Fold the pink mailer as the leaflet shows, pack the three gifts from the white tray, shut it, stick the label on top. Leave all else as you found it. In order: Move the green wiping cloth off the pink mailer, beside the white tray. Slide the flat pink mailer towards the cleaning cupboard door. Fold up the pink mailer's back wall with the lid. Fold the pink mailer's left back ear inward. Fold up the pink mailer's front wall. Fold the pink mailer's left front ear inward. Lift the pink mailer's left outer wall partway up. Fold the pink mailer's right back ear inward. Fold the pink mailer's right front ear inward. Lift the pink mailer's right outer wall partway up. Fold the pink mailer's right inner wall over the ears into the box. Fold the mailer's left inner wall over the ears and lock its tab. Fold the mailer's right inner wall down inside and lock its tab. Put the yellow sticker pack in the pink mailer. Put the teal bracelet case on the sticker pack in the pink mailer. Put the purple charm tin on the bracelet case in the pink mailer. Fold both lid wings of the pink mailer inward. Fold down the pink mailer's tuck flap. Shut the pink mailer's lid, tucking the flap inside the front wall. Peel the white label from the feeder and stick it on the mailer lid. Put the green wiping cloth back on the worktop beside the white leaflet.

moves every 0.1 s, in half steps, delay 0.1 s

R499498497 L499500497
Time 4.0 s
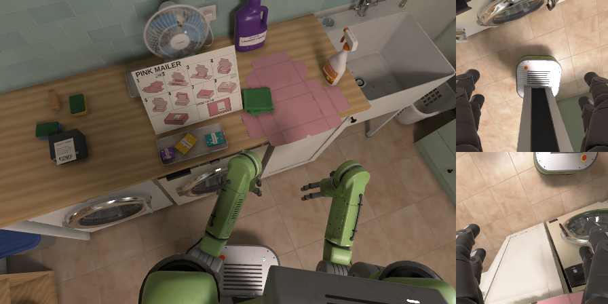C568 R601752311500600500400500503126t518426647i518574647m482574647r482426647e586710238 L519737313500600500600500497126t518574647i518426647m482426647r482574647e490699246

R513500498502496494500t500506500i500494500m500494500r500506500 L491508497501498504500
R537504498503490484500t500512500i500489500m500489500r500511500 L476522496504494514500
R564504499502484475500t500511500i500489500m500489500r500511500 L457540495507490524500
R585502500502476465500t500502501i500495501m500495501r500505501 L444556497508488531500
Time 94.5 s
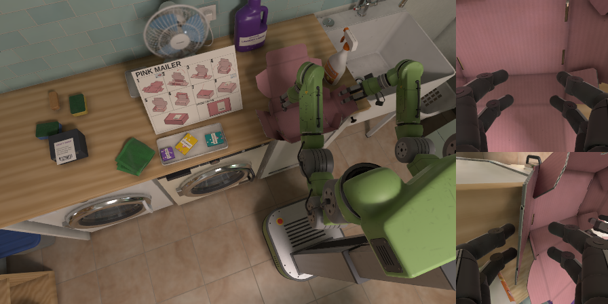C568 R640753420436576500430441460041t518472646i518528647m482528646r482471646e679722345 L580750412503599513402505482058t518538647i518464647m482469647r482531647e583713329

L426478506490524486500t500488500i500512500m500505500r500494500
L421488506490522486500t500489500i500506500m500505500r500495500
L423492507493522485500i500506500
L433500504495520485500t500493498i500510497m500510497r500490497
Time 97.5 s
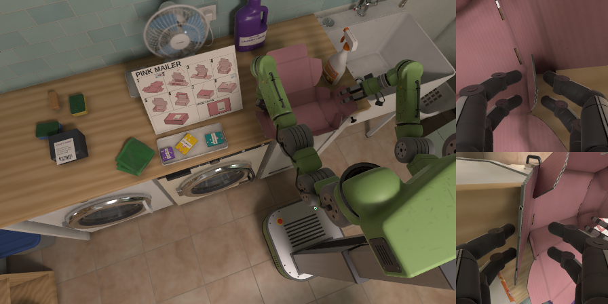C568 R640753420436577500430441460041t518472646i518529647m482529646r482471646e679722344 L558761415526596492404527508026t518521647i518479647m482480646r482520646e566704346

Lt500495500i500505500
Lt500495500i500505500m500505500r500496500
Lt500495500i500505500m500505500r500496500
Lt500495500i500505500m500505500r500496500
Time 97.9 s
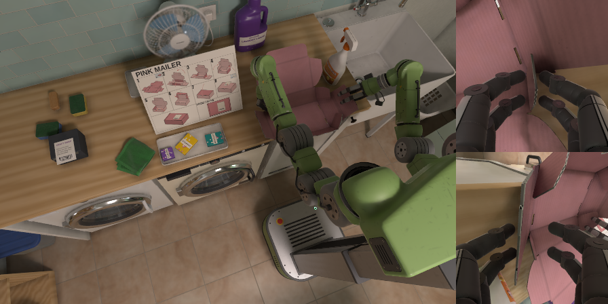C568 R640753420436577500430441460041t518472646i518529647m482529646r482471646e679722344 L558761415526596492404526508015t518515647i518484647m482484647r482517646e566704346

Lt500495500i500505500m500505500r500496500
Lt500495500i500505500m500505500r500496500
Lt500495500i500506500m500505500r500496500
Lt500495500i500506500m500505500r500496500
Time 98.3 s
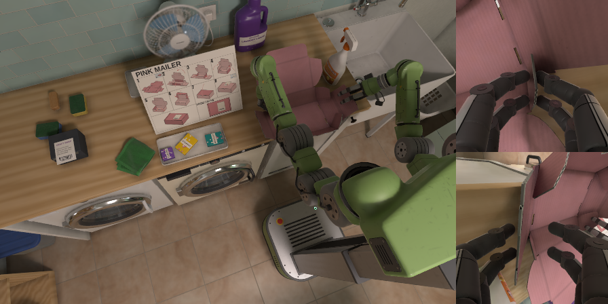C568 R640753420436577500430441460041t518472646i518529647m482529646r482471646e679722344 L558761415526596492404527508003t518509647i518490647m482490647r482512646e566704346

Lt500500499i500501500m500505500r500496501
Lt500501499i500500499m500500499r500495500
Lt500492496i500512494m500510495r500492496
L501500498t500479490i500528485m500525485r500476486
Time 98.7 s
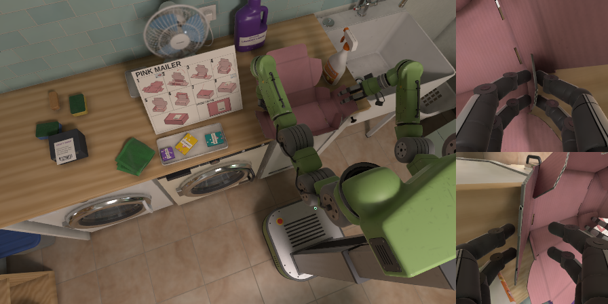C568 R640753420436577500430441460041t518472646i518529647m482529646r482471646e679722344 L558761415526596492404527508002t518509647i518491648m482493647r482509648e566704346

Lt500471483i500540472m500538473r500464474
Lt500469481i500542469m500540470r500462471
hold
hold
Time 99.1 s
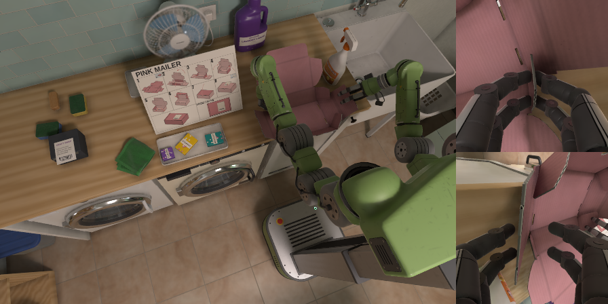C568 R640753420436577500430441460041t518472646i518529647m482529646r482471646e679722344 L558761415526596492404527508000t518506646i518494646m482495646r482507646e566704346

hold
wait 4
L501498496
L505498493504496506500
L508496490508492513500
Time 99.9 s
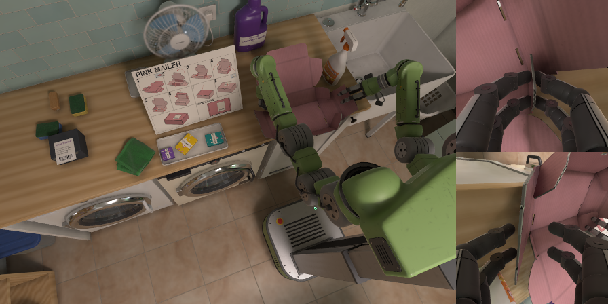C568 R640753420436577500430441460041t518472646i518529647m482529646r482471646e679722344 L558761415526596493404526508000t518506646i518493646m482495646r482507646e566704346

L513496488510486519500
R501498496 L516496484514484522500
L517496483515482524500
L517498483517482523500
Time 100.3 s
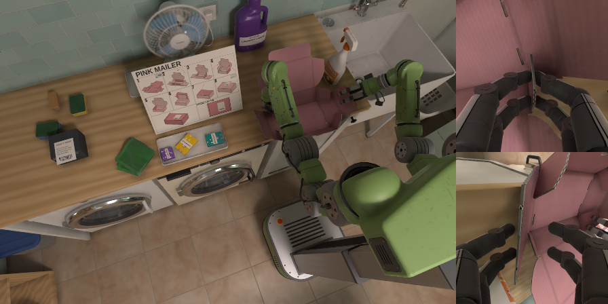C568 R640753420436577500430441460041t518472646i518529647m482529646r482471646e679722344 L560760413512599503401512499000t518506646i518493646m482495646r482507646e571710338

L518498485517480523500
L518500485517480523500
L516500484518480521500
L516502484519478519500
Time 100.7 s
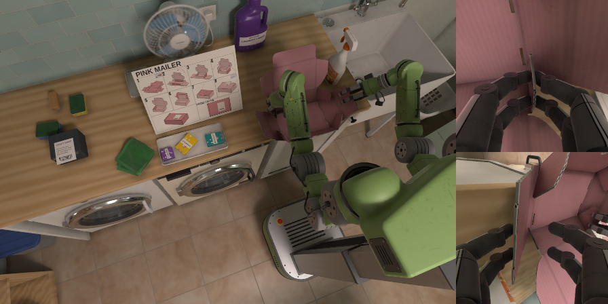C568 R640753420436577500430441460041t518472646i518529647m482529646r482471646e679722344 L563760410493598517401495484000t518505646i518493646m482495646r482507646e579719327

L517502487519478519500
L517504487519478519500m500538472r500462471
L515506488519476517500
L515506488520476516500
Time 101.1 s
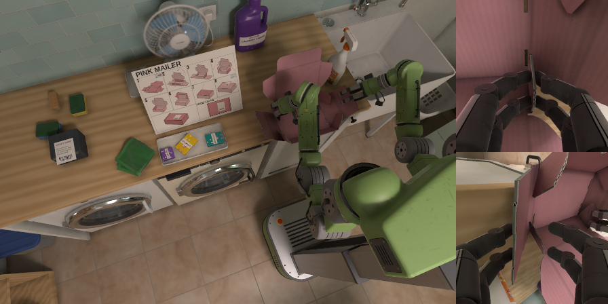C568 R640753420436577500430441460041t518472646i518529647m482529646r482471646e679722344 L567761408475593528407485466000t518505646i518493646m482495646r482507646e584725318

L515508486522480516500
R495496496 L514510486524484515500
R479484493497500497500 L510510484527490514500
R460470486495500496500r500501500 L509512482528494512500
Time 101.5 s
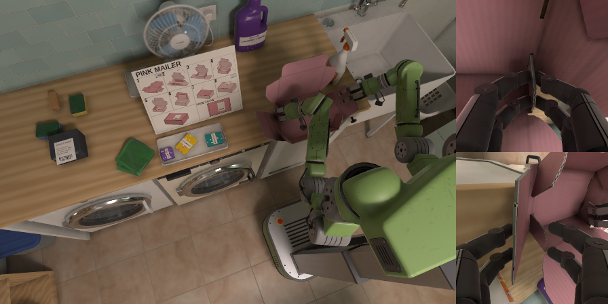C568 R640752420436577500429441461041t518472646i518529647m482529646r482471646e679722344 L569762406461584538415483450000t518505646i518493646m482495646r482507646e587730309

R440466479498502495500 L505510485525498509500
R426470474500502494500 L502506488517500506500
R423478473 L500504494509500503500
R428490475
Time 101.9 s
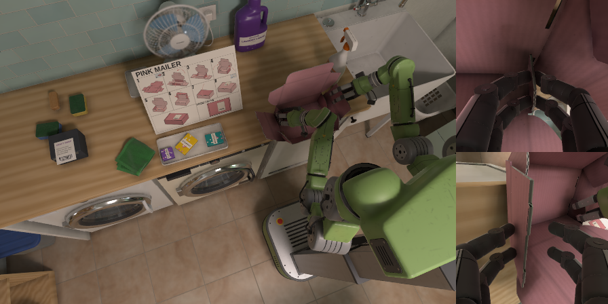C568 R626746416439580500426444462041t518472646i518529647m482529646r482471646e676719344 L570764404456575550417486446000t518505646i518493646m482495646r482507646e587734299

R443502480498498506500
R459508485497498509500t500499500i500497500m500498500r500503500
R477510492497498508500t500506499i500491498m500492499r500508499
R491512495t500509499i500489497m500490498r500509498 Lm500537473r500460470
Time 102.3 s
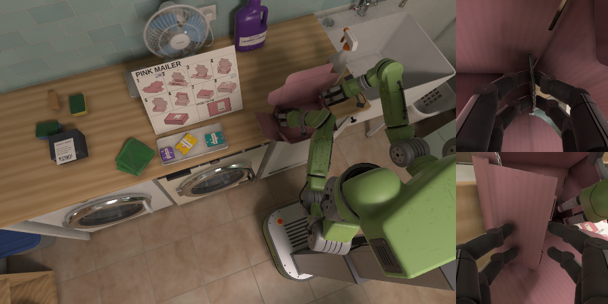C568 R615746412437578498428441462042t518469646i518527647m482528646r482473646e673720342 L570764404455574550417486446000t518505646i518493646m482496645r482508646e587735298

R497512497t500510498i500490497m500491497r500509497
R496512499500502500500t500507499i500494499m500495499r500505499
R496514499501502498500t500507499i500492498m500497499r500503499
R496512499501502498500t500507499i500489497m500497500r500503500
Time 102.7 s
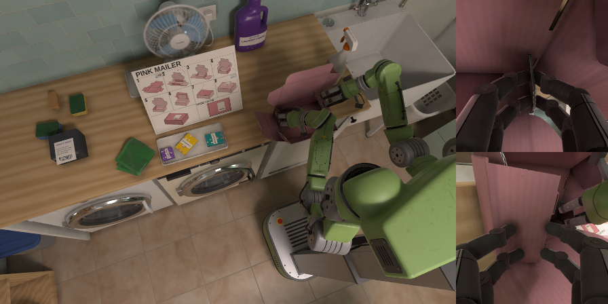C568 R615747412438578498428442462034t518474645i518525646m482518644r482482644e673721342 L570764404455574550417486446000t518505646i518493646m482496646r482508646e587735298

R498512499501502496500t500507499i500487496m500496499r500504499
R498514499504502495500t500508499i500485496m500495499r500505499
R501514498505502491500t500506499i500484495m500495498r500505498
R503512499503504491500t500508499i500483495m500491498r500508498 Lt500477486i500533479m500529481r500468478
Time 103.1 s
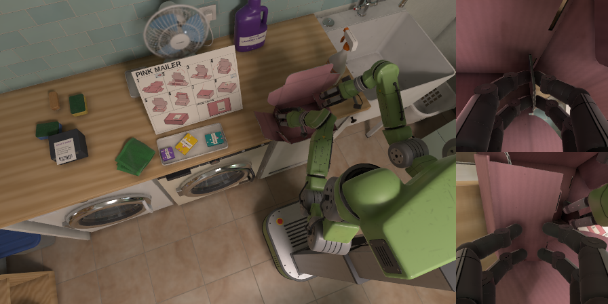C568 R615749413442581500425446462018t518482644i518516644m482514643r482486643e672721342 L570764404455574550417487446000t518505646i518493646m482496646r482508646e587735298

R501508498502502494500t500508498i500489496m500491497r500509497 Lt500492496i500513494m500511495r500488494
Rt500507499i500491497m500491497r500509497 Lt500501500i500500501m500499500r500500501
Rt500507498i500492497m500491497r500509497 Lt500501500i500499500r500501500
Rt500507499i500492498m500491497r500510497 Lt500501500i500499500m500498500
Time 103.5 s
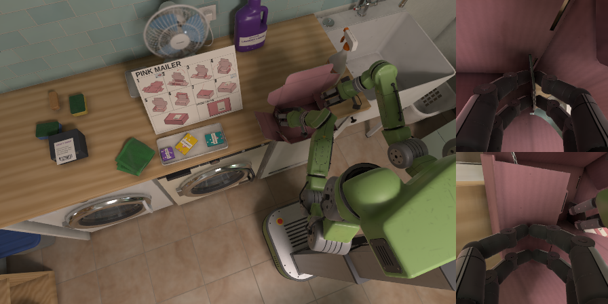C568 R615750413445584502422450462000t518490642i518504640m482506641r482494641e672721342 L570764404455574550417486446000t519507647i518492647m482494646r482510647e587735298

Rt500508498i500491497m500489496r500511496 Lt500501500i500498499m500498500r500501499
Rt500509498i500489496m500487495r500513495 Lt500505499i500495499m500494500r500504499
Rt500493504i500512506m500509505r500490505 Lt500513499i500488499m500488500r500511499
Ri500512505m500510504 Lt500512500i500489500m500487500r500513499
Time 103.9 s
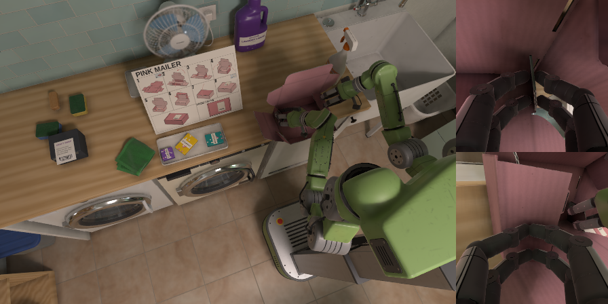C568 R615750413445583502422450462000t518492643i518504642m482506643r482494643e672721342 L570764404455574550417486446007t518511646i518488646m482491646r482514646e587735298

Rt500492503i500511504r500491503 Lt500507500
Rt500492503i500507502 Lt500502500i500497500r500502500
R501500498i500506502 Lt500501500r500497501
Rt500493503m500500501r500500501
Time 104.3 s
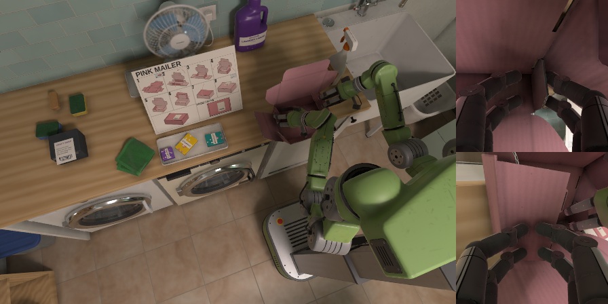C568 R615749413445583502423449462008t518488645i518513646m482515646r482485646e672721342 L570764404455574550417486446027t518522646i518479647m482480646r482524646e587735298

Rt500494503r500501500
Rm500499500r500501500 Lt500499500
R501504498t500494503i500502501
R501506498i500500501
R503512499i500499500 Lt500499500
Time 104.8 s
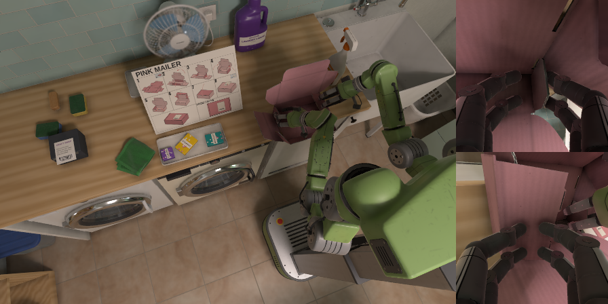C568 R615749413445583502423450462015t518486647i518517647m482514647r482485647e672721342 L570764404455574550417486446027t518522647i518479646m482479646r482521647e587735298

R503516497i500498499 L499500497
Lt500499500
Rt501492502 Lt500499500
Rt501491503 L500500500
Rt501490503
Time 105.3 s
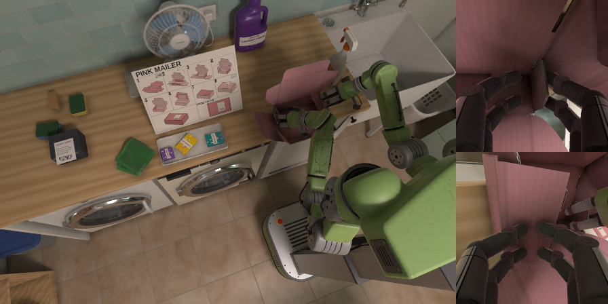C568 R615750413445583502423450462011t518488646i518515647m482514647r482485647e672721342 L570764404455574550417486446027t518521647i518479646m482479646r482521647e587735298

R501510496t501489503
hold
Rt501488504 L502494494500502500500
L505482485501506498500
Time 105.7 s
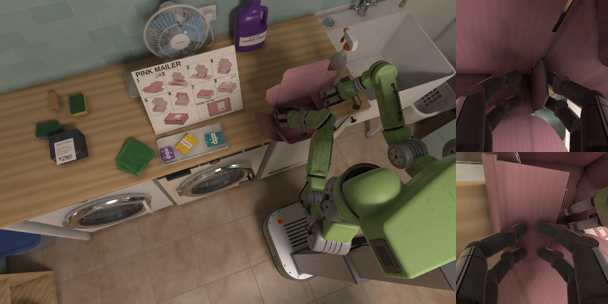C568 R615750413445583502423450462011t518487645i518515647m482514647r482485647e672721342 L570764404455574550417486447026t518521647i518479646m482479646r482521647e587735298

Rt501488504 L510470478499510497500
L510464472498512499500
Rt500488504 L511464468499508497500
Rt500487504 L508466460501498490500
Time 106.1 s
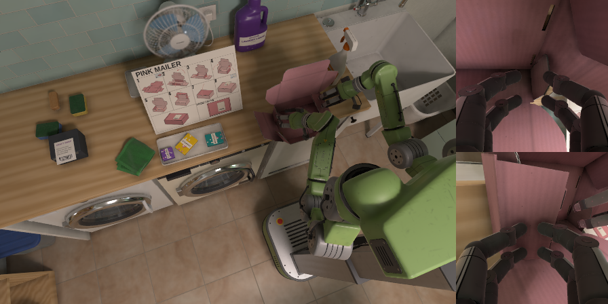C568 R615750413445583502423449462012t519487646i518515647m482514647r482485647e672721342 L572758399460575553413487453026t518521647i518479646m482479646r482521647e586734294

L506466453505488485500
L504466446507480481500
Rt501486504 L504472442505476479500
L503488444505476479500
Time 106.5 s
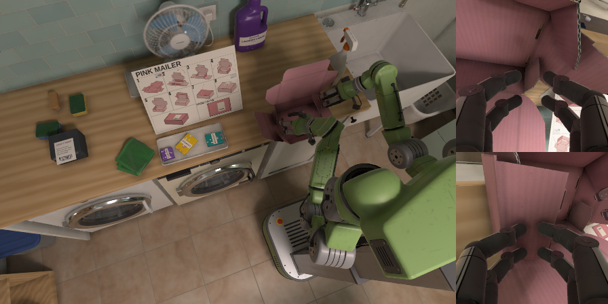C568 R615750413445583502423449462012t518486646i518515647m482514647r482485647e672721342 L574750388464577552417500444026t518521647i518479646m482479646r482521647e585732286

L504502446505476479500
L503512448505476480500
Rt500487504 L504516453506480483500
L503514463505484487500
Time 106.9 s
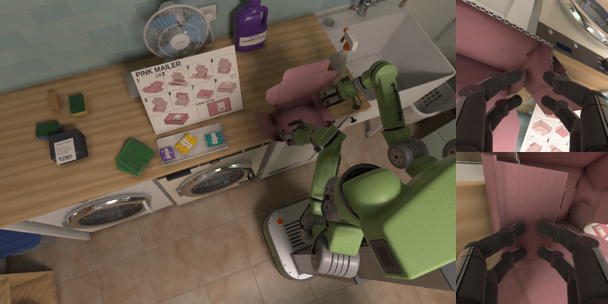C568 R615749413445583502423449462013t519485646i518515647m482514647r482485647e672721342 L574751376468580550429514431026t518521647i518479646m482479646r482521647e584730276

Rt500488504 L500508475501490492500e497502480
L501504490499496496500e499506496
hold
hold
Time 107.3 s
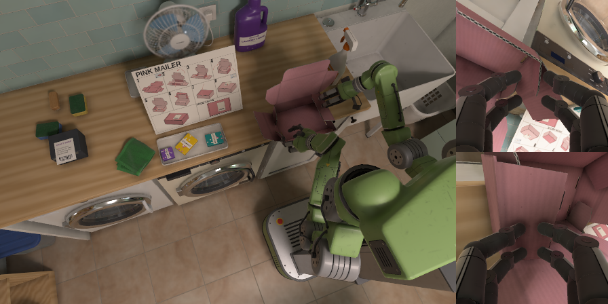C568 R615749413445583502423450462014t518485646i518515647m482514647r482485647e672722342 L575753372469582549435519427026t518521647i518479646m482479646r482521647e583730270

Rt500489504 L500500500
L496504501500498500500
L488514504499496497500
Rt501489504 L480524508497496497500
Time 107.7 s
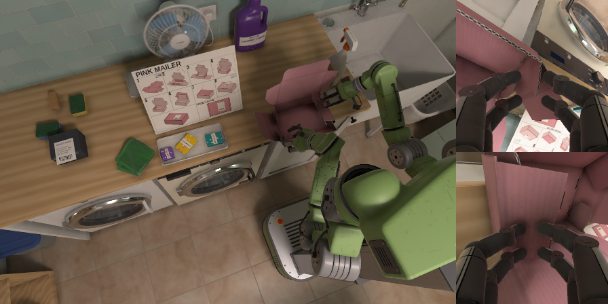C568 R615749413445583502423450462013t518486647i518515647m482514647r482485647e672722342 L574754372469582549435519426026t518521647i518479646m482479646r482521647e583730271

L481528510
L486526514498500499500
Rt501489503 L489524513
L492520512
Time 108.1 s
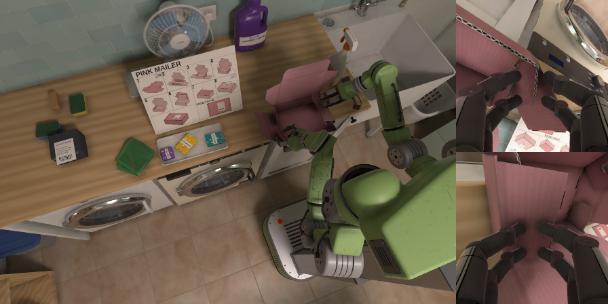C568 R615749413445583502423450462013t519486647i518515647m482514647r482485647e672722342 L571760375469583546437519425026t518521647i518479646m482479646r482521647e584731272

Rt500490503
hold
L501500498t500498500i500501500r500499500
Lt500494500i500505500m500504501r500495500
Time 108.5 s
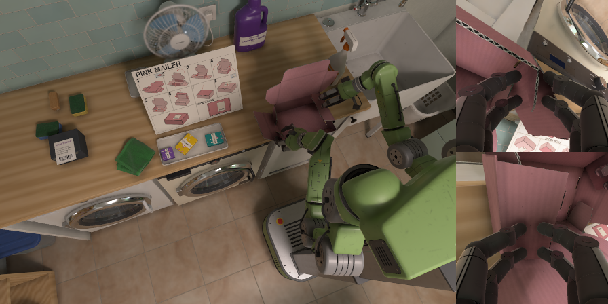C568 R615750413445583502423450462013t518486646i518515647m482514647r482485647e672722342 L570762376469583546437519425026t518521647i518479646m482479646r482521647e585732273

Lr500495500
Rt501490503 Lt500494500i500505500m500504500r500495500
Lt500494500i500505500m500506500r500495500
Lt500495500i500505500m500506500r500495500
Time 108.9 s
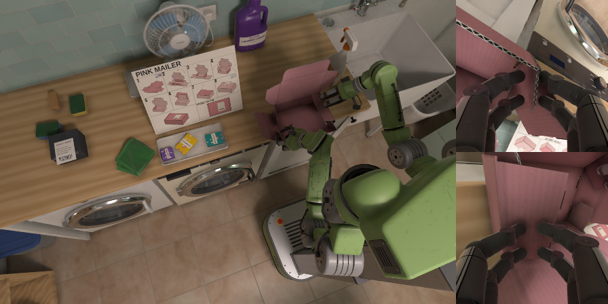C568 R615750413445583502423450462013t518486646i518515647m482514647r482485647e672722342 L570762376469583547437519425014t518514647i518484646m482483647r482516647e585732273

Lt500494500i500505500m500505500r500495500
Rt500490503 Lt500495500i500505500m500506500r500495500
Lt500494500i500505500m500506500r500495500
Lt500500499i500505500m500506500r500495500
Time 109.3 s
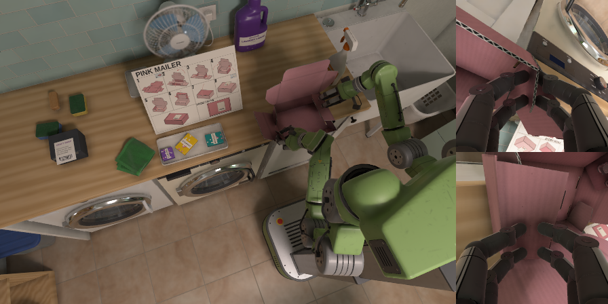C568 R615750413445583502423450462013t519486646i518515647m482514647r482485647e672722342 L570762376469583546437519425002t519508647i518490647m482489647r482510647e585732273

L500500500i500505500m500500499r500495500
Lt500490495i500510495m500512494r500489495
Lt500477489i500525485m500527484r500474484
Lt500469481i500537472m500540472r500463472
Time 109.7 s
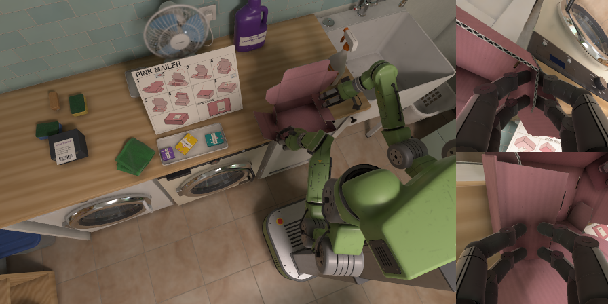C568 R615750413445583502423450462013t518486646i518515647m482514647r482485647e672722342 L570762376469583546437519425000t518507646i518493647m482492646r482506647e585732273

Rt501490503 Lt500469480i500539471m500541470r500462471
hold
Lm500539471r500462471
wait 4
Rt500491503 L501498503496502501500
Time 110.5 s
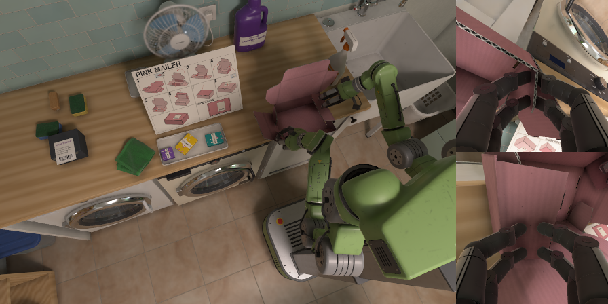C568 R615750413445583502423450462013t519486646i518515647m482514647r482485647e672722342 L569762376470583547436519425000t519506646i518494646m482493646r482506646e585732273

L502498507491506501500
L502500513484512503500
L502498518478518503500
L504498518473520503500
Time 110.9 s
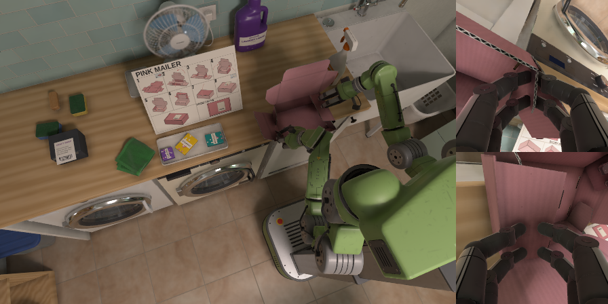C568 R615750413445583502423450462014t518485646i518515647m482514647r482485647e672722342 L570762377471586542432513428000t519506646i518494646m482493646r482506646e585732277

L504500518473520503500
L504502518474522501500
Rt500493502 L504502518475524500500
L505504517475524500500
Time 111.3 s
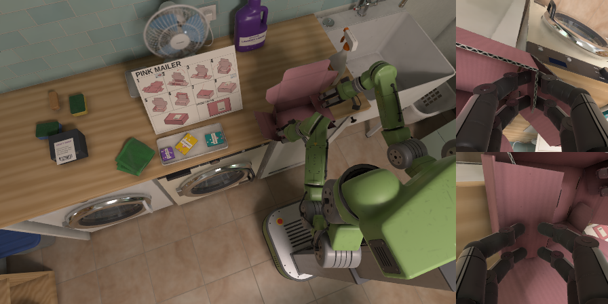C568 R615750413445583502423450462014t518485647i518515647m482514647r482485647e672722342 L570762381475592529421498438000t519506646i518494646m482493646r482506646e585730290

L507504517475522500500
L507506517475522498500
Rt501495502 L505506517476524496500
L505506515476524496500
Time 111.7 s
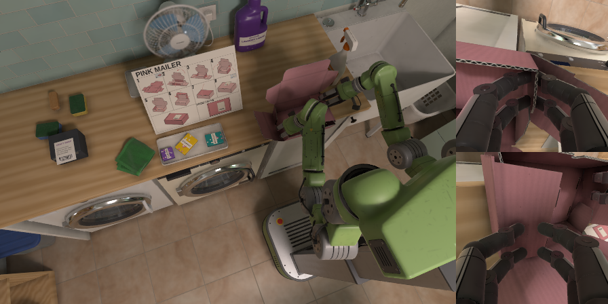C568 R615750413445583502422450462015t518484647i518515647m482514647r482485647e672722342 L571763384480597515412489455000t519506646i518494646m482493646r482506646e585726301

L506506513479522495500
Rt500496501 L506506508483518494500
L504504506489512496500t500473483i500535475m500536476r500465474
Rt500497501 L503502503494508498500t500487494i500518491m500518492r500482491
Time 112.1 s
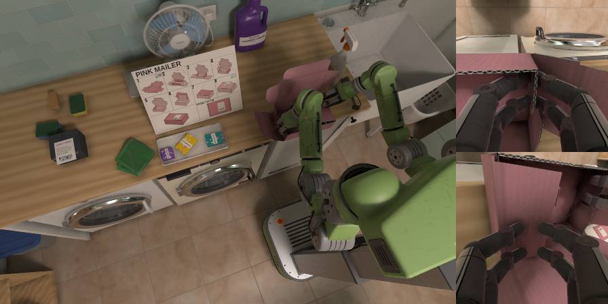C568 R615750413445583502422450462015t519484647i518515647m482514647r482485647e672722341 L572764387485599502405486472000t519506646i518494646m482493646r482506646e584722311

Lt500501500i500501500m500501500r500500501
Lt500501500i500499500m500499500r500501500
Rt501498501 Lt500501499i500499499m500499499r500501499
Lt500501499i500498499m500498499r500501499
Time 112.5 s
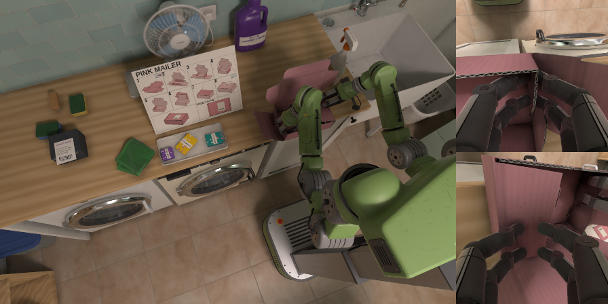C568 R615750413445583502423450462015t518484647i518515647m482514647r482485647e672722341 L572764387486599500404487476000t519508647i518492646m482492647r482508647e584721312

Lt500503499i500496499m500497499r500503499
Lt500510500i500490501m500489501r500510500
Lt500515500i500485501m500485501r500515500
Lt500511500i500488501m500488501
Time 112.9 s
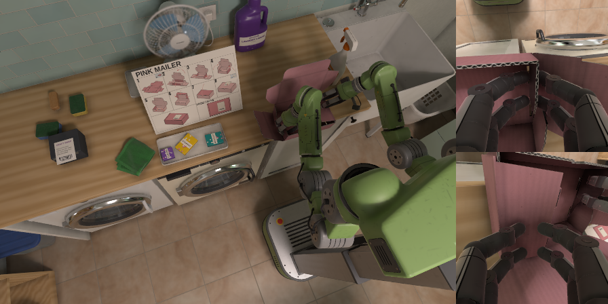C568 R615750413445583502423450462014t519485646i518515647m482514647r482485647e672722341 L572765387486599500404487476009t519513646i518488645m482488646r482512646e584721312

Rt500498502 Lm500494500r500507500
hold
Rt500498501
hold
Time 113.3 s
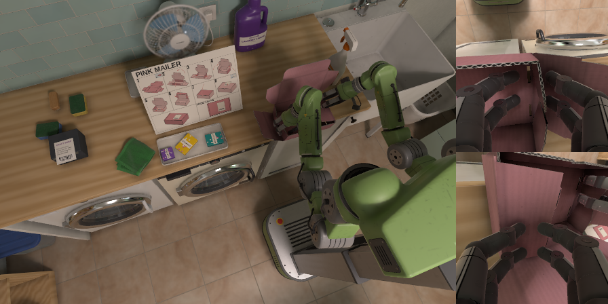C568 R615750413445583502423450462013t519485647i518515647m482514647r482485647e672722341 L572765387486599500404486476031t519524646i518476647m482477647r482524646e584721312

hold
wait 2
L494498498501496498500
L487494500504494495500
L480492502506492494500
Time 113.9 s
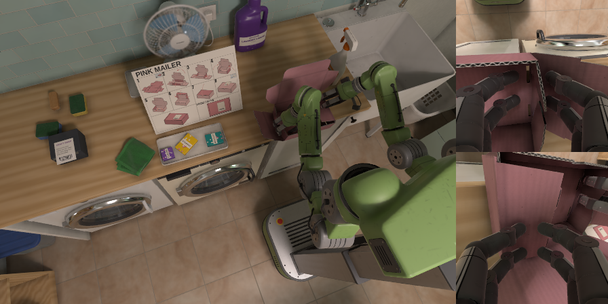C568 R615751413445583502423450462013t518486647i518515647m482514647r482485647e672722341 L572764387487599501404488474032t519524646i518476647m482476647r482524646e584721312

L480492502506492494500
L483496507506494496500
L486498516
L489498524
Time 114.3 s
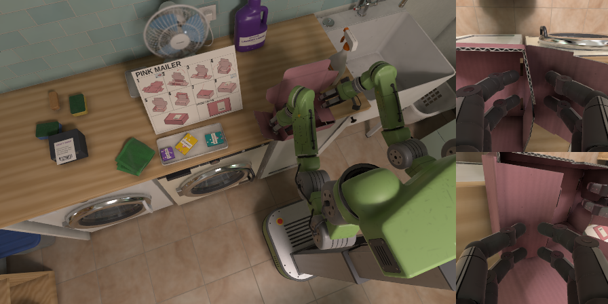C568 R615751413445583502423450462013t518485647i518515647m482514647r482485647e672722341 L568763389491599504405493469032t519524646i518476647m482476647r482524646e582721312

L491500525
L494500517
hold
hold
